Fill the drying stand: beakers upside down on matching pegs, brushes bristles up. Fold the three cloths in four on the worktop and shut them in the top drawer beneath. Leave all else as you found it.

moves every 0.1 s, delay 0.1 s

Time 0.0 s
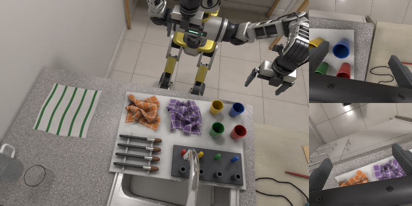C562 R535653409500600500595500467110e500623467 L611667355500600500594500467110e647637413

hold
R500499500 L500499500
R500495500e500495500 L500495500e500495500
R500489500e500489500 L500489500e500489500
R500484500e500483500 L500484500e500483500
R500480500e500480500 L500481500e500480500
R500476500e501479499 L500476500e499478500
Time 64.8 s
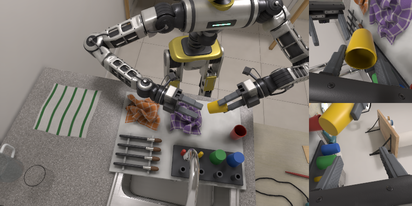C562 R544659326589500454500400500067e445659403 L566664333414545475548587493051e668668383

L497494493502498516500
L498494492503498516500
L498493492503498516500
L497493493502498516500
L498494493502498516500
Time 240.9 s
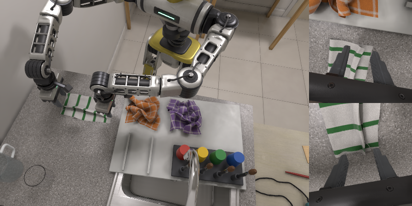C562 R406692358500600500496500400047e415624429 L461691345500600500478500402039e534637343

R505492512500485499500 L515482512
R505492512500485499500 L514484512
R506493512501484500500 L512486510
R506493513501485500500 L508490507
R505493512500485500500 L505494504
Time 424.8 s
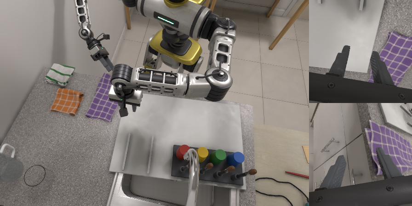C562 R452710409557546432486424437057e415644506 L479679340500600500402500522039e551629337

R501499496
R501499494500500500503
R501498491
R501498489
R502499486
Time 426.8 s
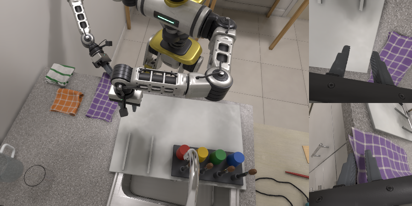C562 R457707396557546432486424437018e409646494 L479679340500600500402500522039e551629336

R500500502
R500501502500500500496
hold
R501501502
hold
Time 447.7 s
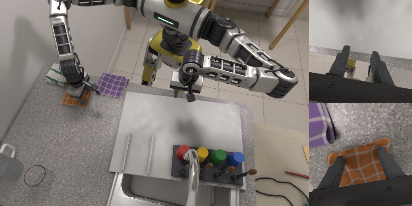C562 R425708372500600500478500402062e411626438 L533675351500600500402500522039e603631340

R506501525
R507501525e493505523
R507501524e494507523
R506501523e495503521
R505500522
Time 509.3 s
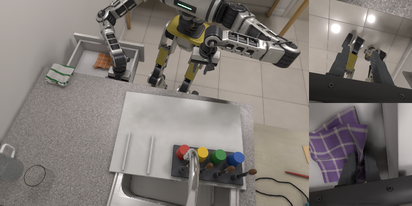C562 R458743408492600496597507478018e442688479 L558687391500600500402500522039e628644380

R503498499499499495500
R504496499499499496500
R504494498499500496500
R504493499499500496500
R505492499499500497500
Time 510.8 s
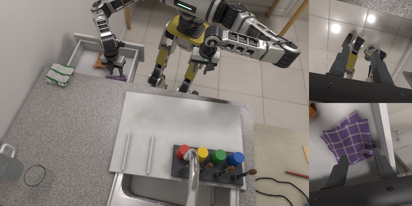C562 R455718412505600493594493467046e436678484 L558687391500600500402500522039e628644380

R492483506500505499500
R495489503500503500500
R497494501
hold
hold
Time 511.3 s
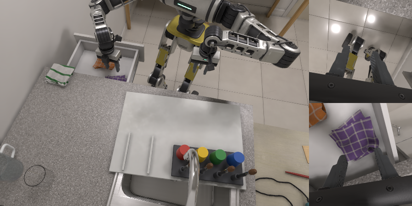C562 R453712413505600492592492463050e435676486 L558687391500600500402500522039e628644380

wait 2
R499500501499503499500
R497499503499505498500
R493498505498508497500
R490498505497511497500
R488498506497513496500
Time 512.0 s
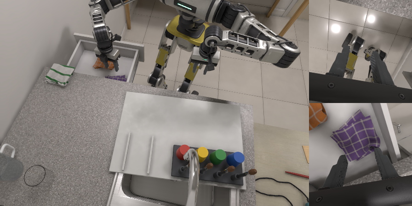C562 R450712415507599490588489454050e434676490 L558687391500600500402500522039e628644380

R489497506497514496500
R488497507497515496500
R488497507497514496500
R488496507497514496500
R488497506497514496500
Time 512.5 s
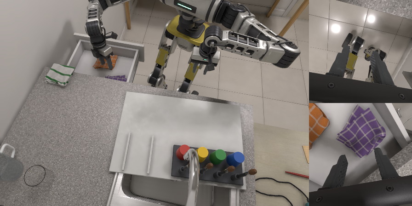C562 R444710418511598482572479434050e432676498 L558687391500600500402500522039e628644380

R488497506497514496500
R488497507497514496500
R488497507497514496500
R487497506497514496500
R487497506496514496500
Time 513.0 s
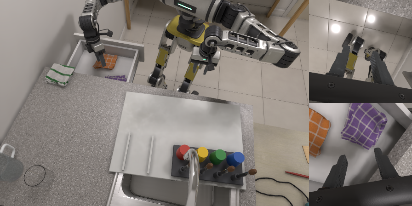C562 R437709421513596473550470418050e431675506 L558687391500600500402500522039e628644380

R487497506495513497500
R486498505494512498500
R485499503492512498500
R484499502491512499500
R484499503491512500500
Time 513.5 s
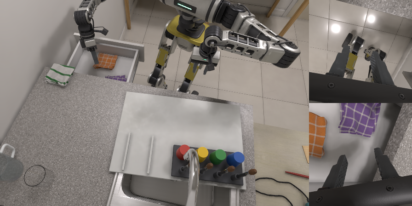C562 R429707423510591460527458413050e432674516 L558687391500600500402500522039e628644380

R484499503490511500500
R483499503490511500500
R483499503490512500500
R484498503490512500500
R484498503491511499500
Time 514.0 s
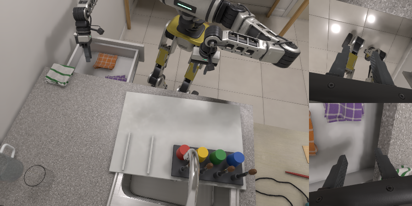C562 R420707424500582442508443418050e433671527 L558687391500600500402500522039e628644380

R483499503491511499500
R483499503490512500500
R483499503490511500500
R482499502490510500500
R479500501489508501500
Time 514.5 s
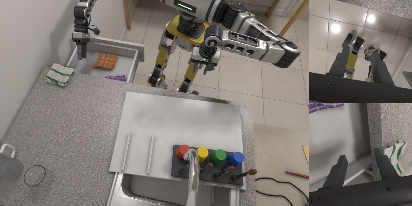C562 R411706425489570430490429430050e435667534 L558687391500600500402500522039e628644380

R478501499488505502500
R476502497487502503500
R476502496486501503500
R477502496487500503500
R482501497491500503500
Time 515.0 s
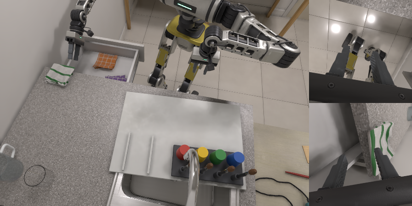C562 R398707423482551416488414450050e436669535 L558687391500600500402500522039e628644380

R488501498494500502500
R494501500
R498500500499500501500
hold
hold
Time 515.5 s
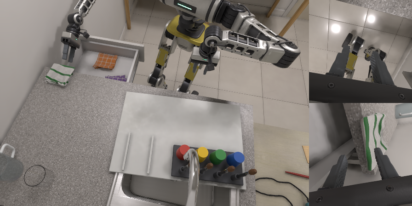C562 R394707422481544412491410457050e436671534 L558687391500600500402500522039e628644380

R499501497
R498501493
R497501488
R495500484
R494501482
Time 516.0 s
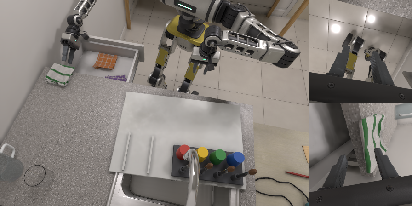C562 R393707419481544412491410457050e435675530 L558687391500600500402500522039e628644380

R494501481500501500497
R494501482
R495501484500500500493
R496501489
R498500494500500500491
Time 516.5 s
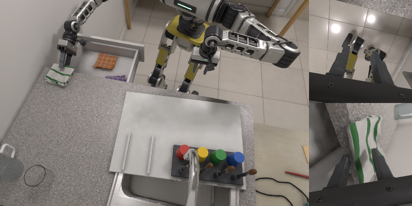C562 R390708409481544412490410457040e435680521 L558687391500600500402500522039e628644380

R499498498
R500498501500500500490
R501499503
R501499503500500500491
R501500502
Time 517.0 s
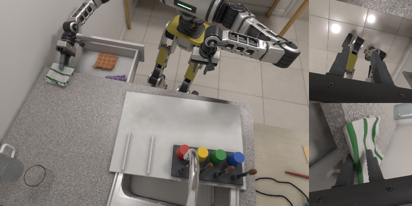C562 R390707409481544412491410457012e435680521 L558687391500600500402500522039e628644380

R500501502500500500494
R500501502
R500501502
hold
hold
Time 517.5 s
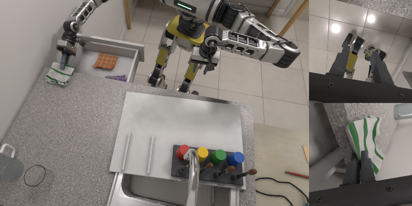C562 R390708410481544412490410457005e435680522 L558687391500600500402500522039e628644380

hold
R500501501
hold
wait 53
R501498501502500500500
R502495501504500499500
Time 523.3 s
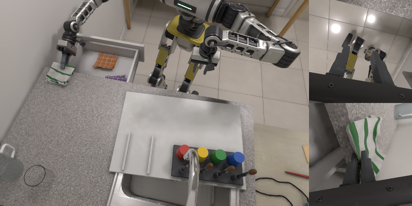C562 R390708410481544412490410457005e435679522 L558687391500600500402500522039e628644380

R502490501506500498500
R502486501509500497500
R503482502512500497500
R504480503514500496500
R504480503514500496500
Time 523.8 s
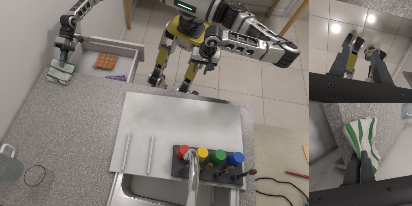C562 R392701411482559421487419443004e432674518 L558687391500600500402500522039e628644380

R505480504514499496500
R507480506514498497500
R509480508513497497500
R512480511513496497500
R514480513512494497500
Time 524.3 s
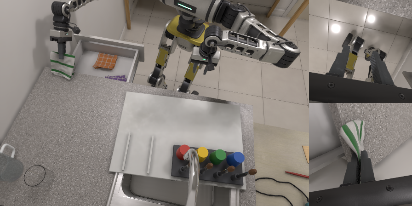C562 R395690415488578438486437423004e430668511 L558687391500600500402500522039e628644380

R514482513512493498500
R513486512511492499500
R511492509510491499500
R509497507510489500500
R506502505509488501500
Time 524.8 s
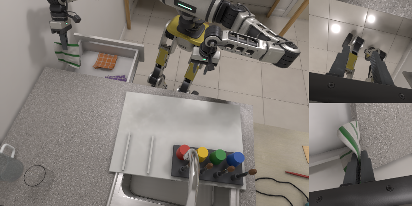C562 R402682421497589455498455411004e429663505 L558687391500600500402500522039e628644380

R504506503509488501500
R504508502509488501500
R504508502508488502500
R503508503508487502500
R503507503508487501500
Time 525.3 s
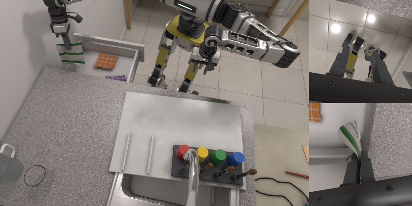C562 R404686423503595470520470407004e430662499 L558687391500600500402500522039e628644380

R503507502509488501500
R503508503509488502500
R503508503508487502500
R503507503508487502500
R502508502508488502500
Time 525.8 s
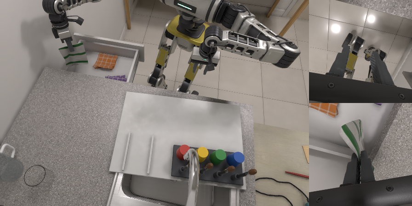C562 R406690425505599486544485411004e430661494 L558687391500600500402500522039e628644380

R501510502507488503500
R500512501506487504500e500497496
R498514501506487504500e500496496
R497514501505487504500e500500496
R497515501505486504500
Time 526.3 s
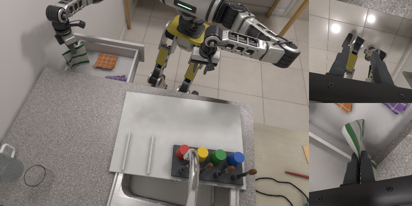C562 R406696425499600499564500423004e431660491 L558687391500600500402500522039e628644380

R497516501505486505500
R497515500504486505500
R497515500504486505500
R496515500505487505500
R497514500505488504500
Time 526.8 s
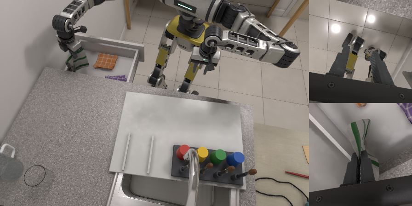C562 R404704426489599505581512443004e431663490 L558687391500600500402500522039e628644380

R498511499503490503500
R498508500502493503500
R499505500502496502500
R499502500501498501500
hold
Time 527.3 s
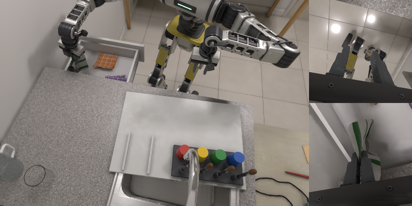C562 R403709425483598509588519456004e431664489 L558687391500600500402500522039e628644380

hold
hold
hold
hold
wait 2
R497501501500500501500
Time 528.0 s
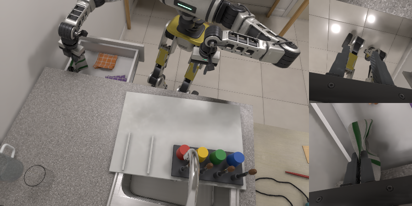C562 R403709425483598509588519456004e431664490 L558687391500600500402500522039e628644380

R493503502501500503500
R487505503502500505500
R483506503502500507500
R482507504502500507500
R484508504502499507500
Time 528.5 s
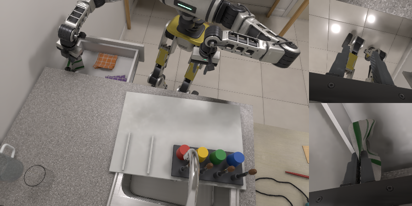C562 R396712427473596511585529456004e431664489 L558687391500600500402500522039e628644380

R489510502501499506500
R495511500
R501511498500499502500
R504511496
R507512496499499501500
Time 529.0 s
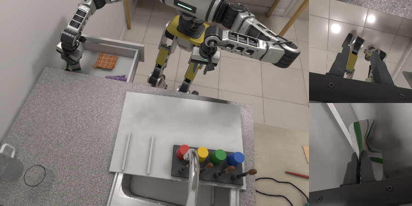C562 R394718426467594511584534458004e432666489 L558687391500600500402500522039e628644380

R510512495499499500500
R511511495500499500500
R512511494500498500500
R513512494
R513512495500499499500
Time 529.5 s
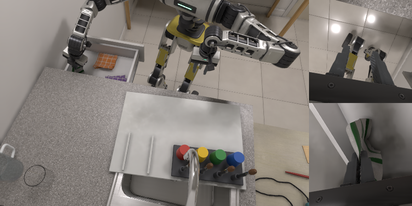C562 R400724424467594510585534460004e432669489 L558687391500600500402500522039e628644380

R512511494499499499500
R512511494499498499500
R513511494
R513511494500499499500
R513511495500499498500
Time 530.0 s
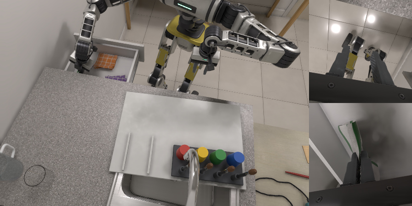C562 R407730421468594508586533462004e433672488 L558687391500600500402500522039e628644380

R513511495
R513510494499498499500
R513510494499498499500
R513510495499499499500
R512510495500499499500
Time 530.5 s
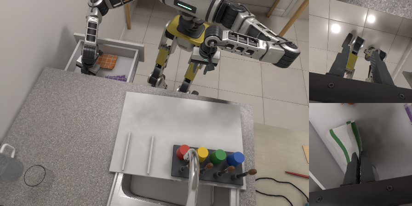C562 R414736418470595506588530463004e434675486 L558687391500600500402500522039e628644380

R512509495500499499500
R512508495499499499500
R512508495499498499500
R512508496500498499500
R512508496500499499500
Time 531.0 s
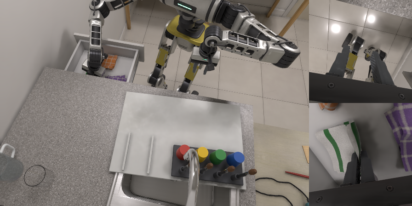C562 R421741416472596505589528466004e436677484 L558687391500600500402500522039e628644380

R511508496499499499500
R508506496
R505503498500499499500
R503501499
R501501500
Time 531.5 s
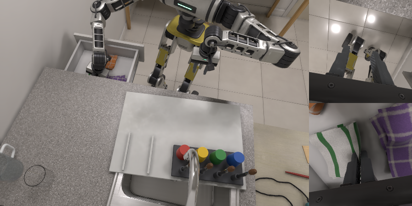C562 R425743415473596504590527467004e436679483 L558687391500600500402500522039e628644380

hold
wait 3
R500500500500500500505
hold
hold
hold
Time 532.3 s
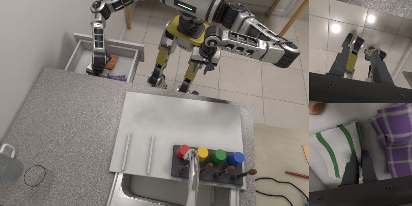C562 R425743415473596504590527467008e436679483 L558687391500600500402500522039e628644380

R501500500500500500508
hold
R501500500500500500505
R501499499
R502498499
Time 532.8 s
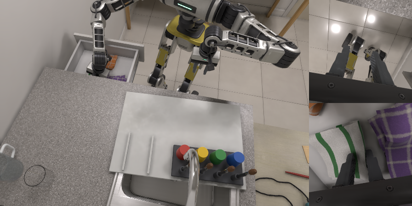C562 R425743415473596504590527467021e436679483 L558687391500600500402500522039e628644380

R504497499
R505496498499500499503
R506495498499500498500
R506494498499500498500
R506491499499500497500
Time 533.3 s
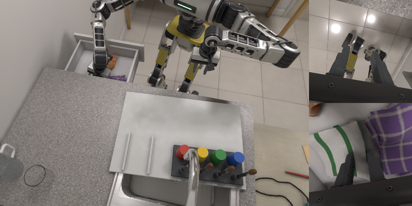C562 R428741414475597503591524466024e436678483 L558687391500600500402500522039e628644380

R504487500499500496504
R502483501498500496500
R502480502498500495505
R501478505498501494500
R499477507497502494508
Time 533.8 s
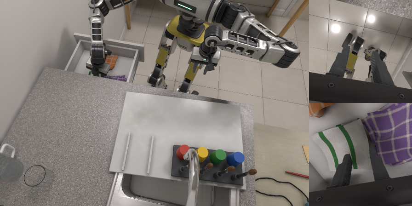C562 R429731415484599500593515465033e434675487 L558687391500600500402500522039e628644380

R496477510497503494500
R494477513497505494508
R493477515497506494500
R493477515497507494508
R493478514497507494500
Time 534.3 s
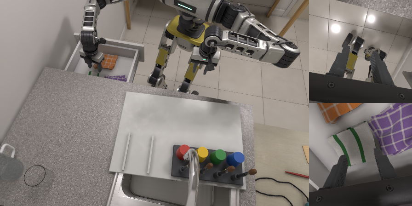C562 R426719422495600496590503456057e431670496 L558687391500600500402500522039e628644380

R494479513498506494503
R495484510498505495500
R497490506499503497500
R498496503
hold
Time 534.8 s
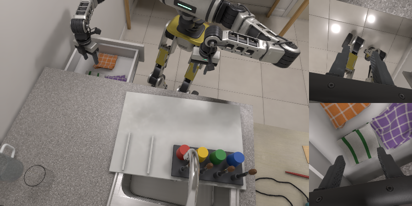C562 R424711426502600493586495450060e430667501 L558687391500600500402500522039e628644380

R500500500
hold
R501500500500501500500
R501499503499502500500
R503499507499504499497
R505498512499507498497
